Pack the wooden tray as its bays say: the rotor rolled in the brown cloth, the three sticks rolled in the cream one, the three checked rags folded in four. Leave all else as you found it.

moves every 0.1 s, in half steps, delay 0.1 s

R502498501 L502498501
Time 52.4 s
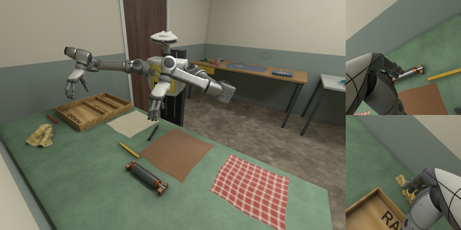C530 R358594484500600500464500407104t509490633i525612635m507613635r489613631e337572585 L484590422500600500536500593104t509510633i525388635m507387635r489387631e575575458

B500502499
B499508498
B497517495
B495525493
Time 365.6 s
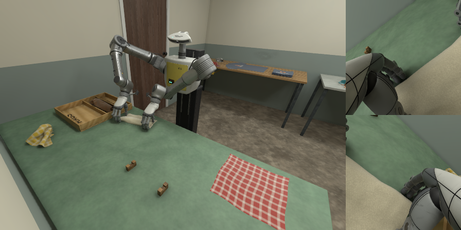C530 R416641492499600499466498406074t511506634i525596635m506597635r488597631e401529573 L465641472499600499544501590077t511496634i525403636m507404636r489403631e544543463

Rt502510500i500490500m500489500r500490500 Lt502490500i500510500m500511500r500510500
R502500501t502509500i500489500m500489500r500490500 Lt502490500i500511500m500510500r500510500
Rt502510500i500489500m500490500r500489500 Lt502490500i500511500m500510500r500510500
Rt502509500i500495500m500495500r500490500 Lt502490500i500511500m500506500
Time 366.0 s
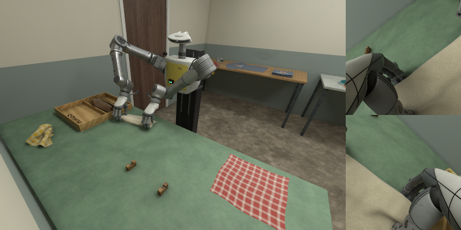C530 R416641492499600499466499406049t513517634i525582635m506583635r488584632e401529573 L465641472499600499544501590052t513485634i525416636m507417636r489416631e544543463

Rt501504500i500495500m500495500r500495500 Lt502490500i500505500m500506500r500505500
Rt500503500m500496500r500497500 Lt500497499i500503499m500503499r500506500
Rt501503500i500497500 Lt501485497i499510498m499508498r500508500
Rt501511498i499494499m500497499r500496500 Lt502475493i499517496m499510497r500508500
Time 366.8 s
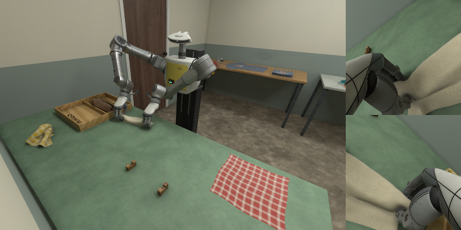C530 R416641492499600499466498406007t518544630i524565633m506569634r488570632e401529573 L465641472499600499544502590012t517461631i524432634m506434633r489433632e544543463

Rt498496502m500499501r500496500 Lt498506502i500502500m500500501r500504500
Rt499506498i499494499m500496500 Lt499496499i500507498m500502500r500503500
Rt501518493i499488496m500493498r500498500 Lt501482494i499513496m500507498r500503500
Rt501519492i499488496m500492498r500498500 Lt501485496i499510497m500505499
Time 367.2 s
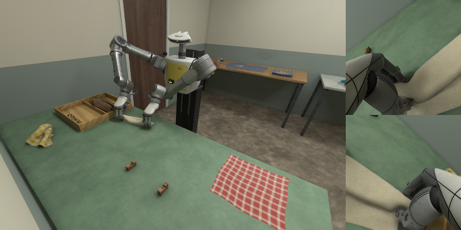C530 R416641491499600498466498406005t518543631i524563633m506566634r488565632e401529573 L465641472499600499544502590013t516464632i525435634m506436634r489437632e544543463

Rt501517493i499488496r500497500 Lt500492499i499507499m500502500
Rt501516493i498487496m500496499r500497500 Lt500491498i499508498m500503499r500501500
Rt501517493i498486495m500496499r500497500 Lt500488497i499510497m500505499r500502500
Rt501517493i498485495m500495499r500497500 Lt501484495i498512496m500506498
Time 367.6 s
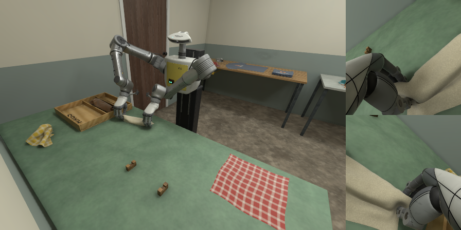C530 R416641492499600498466498406000t518546630i525563634m506561633r488562632e401529573 L465641472499600499544502590012t516464633i525435635m507437634r489440632e544542463

Rt501518492i498484495r500497500 Lt501481494i498514496m500507498r500502500
Rt501519491m500495498 Lt502478492i498516495m499508497
Rt501520491i497483494m499494498r500498500 Lt502475490i498518493m499509496r500502500
Rt502520491r500498500 Lt503472489i497519492m499511496
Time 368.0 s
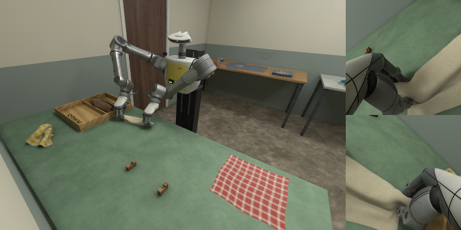C530 R416641492499600498466498406000t518547631i525562635m507559633r488559632e401529573 L465641472499600498544502590011t516464633i525436636m506437635r489442632e545542463

Rt502521491i497483493m500494498r500498500 Lt503472489
Rt502521491i497482493 Lt503472489r500501500
Rt502521490m500494498r500499500 Lt503471488i497520492m500511495r500502500
Rt502522490i496481493r500498500 Lt503471488
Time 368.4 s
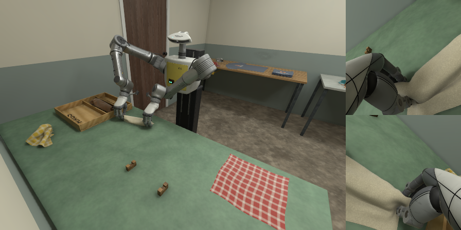C530 R416641492499600498465498406000t518547631i526562636m507558634r488557632e401529573 L465641472499600498544502590010t516463633i525436636m506438636r489443632e545542463

Rt502522489m499493497 Lt503471488
R502498501t502523489i496481492 L500500503t503471488
R500494503t502523489i496480492r500499500 L500496503t503471488m500512495
R500490503t502523489 L502492501t503471488
R503488502t502523489 L502488501t503471488i497521492r500501500e499488504
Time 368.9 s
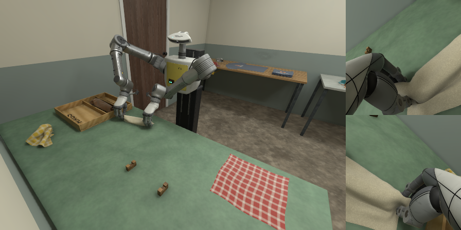C530 R416640492499600498466498406000t518547632i525561636m506556633r489555632e401529573 L465640472499600499544502590010t516463633i525436636m507438636r489445632e545542464

R503488502t502524489m500494498 L500486503t503471488
R500488503t502524489r500499500 L500486503t503471488
R500488503t502524488 L502488501t503470488m499512495r500501500
R502488501t503525488i497479491m500494497 L500488500t503470488
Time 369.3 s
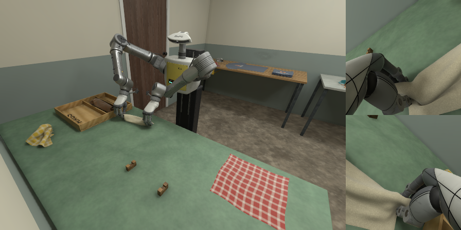C530 R416638492499600498466498406000t518546632i525561636m506555634r489554632e401528574 L465638472499600499544501590008t517462633i527437636m507439636r489446632e545540464

R502488501t503525488r500499500 L500486503t503470487i494522491m499513494r500501500
R502488501t503525488i494481492 L500486503t503470487r500501500
R500490503t502524489m500493497 L502490501t503470487
Rt502524489 L502494501t503470487m498513494
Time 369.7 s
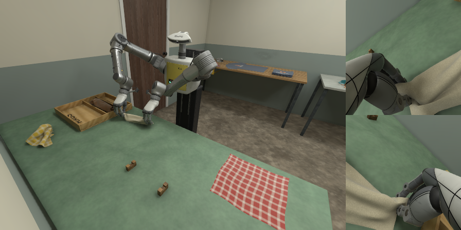C530 R416636492499600498466498406000t518548632i529560636m506555634r489553632e402526575 L465636472499600499544502590007t517462634i522438636m508439636r489447632e545538465

Rt502523488i494479491r500499500 Lt503470487i499522491
R502498501t502524488 Lt503470487
Rt502523488 Lt503470487r500501500
Rt502522489i489483493 Lt503471487
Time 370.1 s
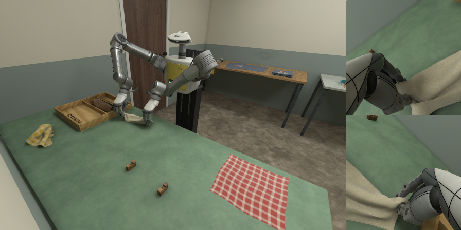C530 R416636492499600499466498406000t519551631i532558636m506551632r489552632e402526575 L465636472499600499544502590003t517460633i524437637m506445634r489447632e546538465

Rt502522489 Lt503471487
Rt502521489i491481492 Lt503471487i497524490
Rt502522489i494476490m500497499 Lt503471487
Rt502522489 L502498501t503471487
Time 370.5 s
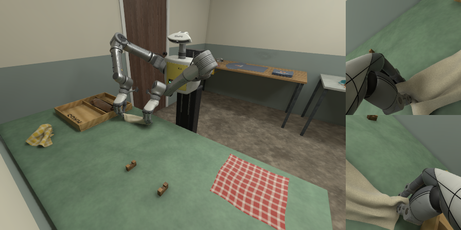C530 R416636492499600499466498406000t519551631i530561637m506550632r489552632e402526575 L465636472499600499544502590002t517459633i518436637m506445634r489448632e546538465

Rt502521489i489481492 Lt503471487m500507497
Rt502521489 Lt503471487
Rt502521489 Lt503471487
Rt502521489 Lt503471488
Rt502521489 Lt503471488
Rt502521489 Lt503471487
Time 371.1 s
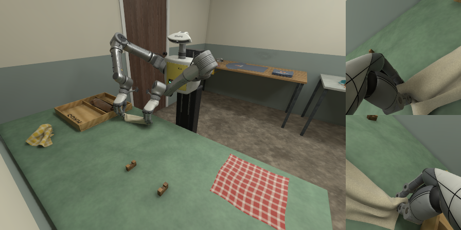C530 R416636492499600499466498406000t519552631i532559636m506550633r489552632e402526575 L465636472499600499544502590002t517459634i518436636m505446634r489448632e546538465

Rt502521489 Lt503471487i503525491
Rt502521489m500496498 Lt503471487
Rt502521489i489480492 Lt503472487m500507497
Rt502521489 Lt502479490i491517493
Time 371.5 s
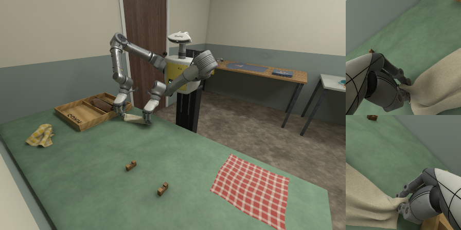C530 R416636492499600499466498406000t519553631i532559636m506550633r489552632e402526575 L465636472499600499544501590000t519450631i531444635m505451632r489448632e546538465

Rt502521489 Lt502479490
Rt502521489i490478491 Lt502479490m500504499
Rt502521489 Lt502479489i490517492
Rt502521489 Lt502479489i490518492
Rt502522488 Lt502479489m500503498
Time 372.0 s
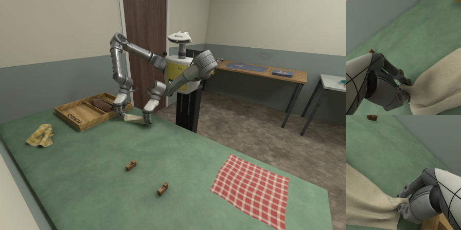C530 R416636492499600499466498406000t519552631i531560637m506550632r489552632e402526575 L465636472499600499544501590000t519450631i531444636m505453632r489448632e546538465

Rt502522488 Lt502479489i492521491
Rt502522488 Lt502478489i499526489
Rt502522488 Lt502478489
Rt502522488 Lt502479490i493524490
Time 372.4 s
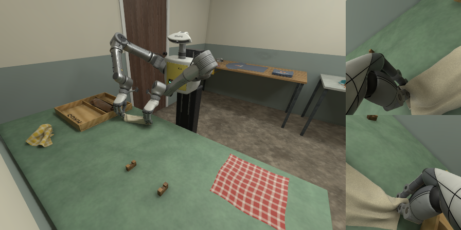C530 R416636492499600499466498406000t519552631i531560637m506550632r489552632e402526575 L465636472499600499544501590000t519449631i527440637m505454632r489448632e546538465

Rt502522488 Lt502480490
Rt502522488 Lt502480490
Rt502522488 Lt502479489
Rt502522488 Lt502479489
R500494503t502522488 L502492501t502479489
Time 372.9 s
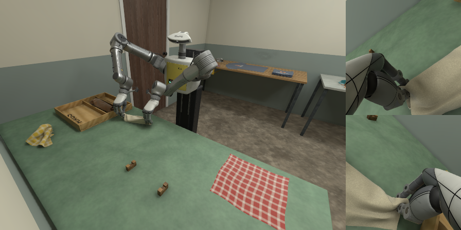C530 R416636492499600499466498406000t519552631i531560637m506550632r489552632e402526575 L465636472499600499544501590000t519449631i529441637m505454632r489448632e546538465

R500490503t502522488 L502488501t502479489
R500488503t502522488 L502486501t502479489
R502488501t502522488 L502486501t502479489
R502488501t502522488 L502486501t502479489
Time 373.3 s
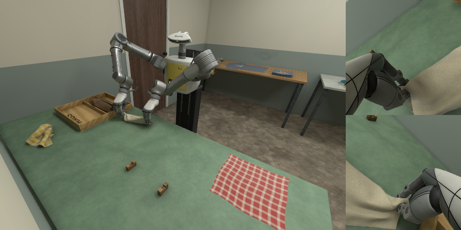C530 R416634492499600499466498406000t519552631i531560637m506550632r489552632e402525576 L465634472499600499544502590000t519449631i529441637m505454632r489448632e547537465

R502488504t502522488e507492498 L502486501t501487495i493518493m501500501
R502488504t502522488e507492498 L502484501t500495498i494514495m501497502
R500488503t502522488e503496500 L502484501t500495498m501498501
R500488503t502522488e499500502 L502486501t500494498
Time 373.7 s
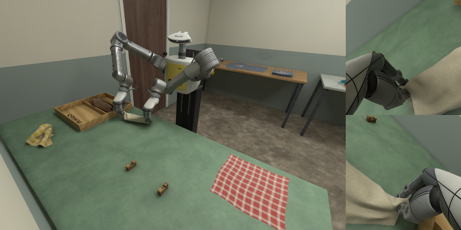C530 R416632492499600498466498406000t519552631i531560637m506550632r489552632e403523576 L465631472499600499544501590000t519449632i527440637m506453633r489448632e548535466

R500488503t502522488 L502486501t500494498
R500488503t502522488 L502486501t500494498
R500490503t502522488 L502486501t500494498
Rt502522488 L500490503t500494498
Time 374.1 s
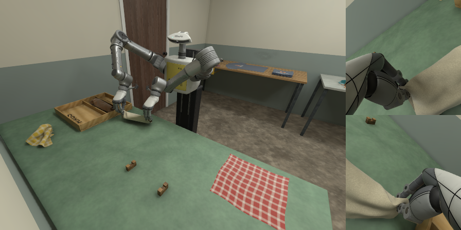C530 R416630492499600498466498406000t519552631i531560637m506550632r489552632e403521577 L465629472499600499544501590000t519449632i527440637m506452633r489448632e549533466

R502496501t502522488 Lt500494498
R502498501t502522488 Lt500494498
Rt502522488 L502498501t500494498
Rt502522488 Lt500494498
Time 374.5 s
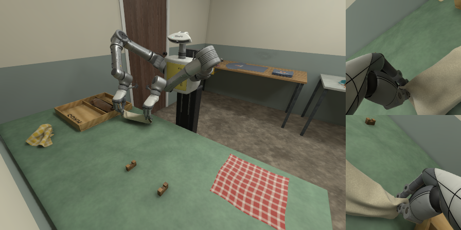C530 R416629492499600498465498406000t519552631i531560637m506550632r489552632e403521577 L465628472499600499544501590000t519449632i527439638m506452633r489448632e549533466

Rt502522488 Lt500495498
Rt502522488 Lt500495498
Rt502522488 Lt500495498
Rt502522488 L502496501t500494498
R500492503t502522488 L502486501t500494498
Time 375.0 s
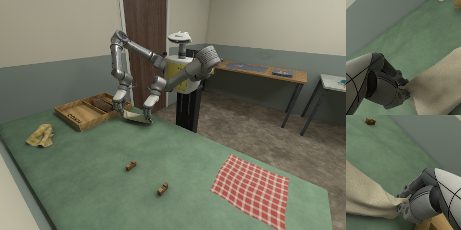C530 R416629492499600499466498406000t519552631i531560637m506550632r489552632e403521577 L465628472499600499544501590000t519449632i527439638m506452633r489448632e549532466

R500486503t502522488e490508507 L500476503t500494498
R502484504t502522488e484514511 L500474503t500495497
R502486504t502522488e485514509 L500474503t500495497
R500488503t502522488e492508507 L502476501t500494498
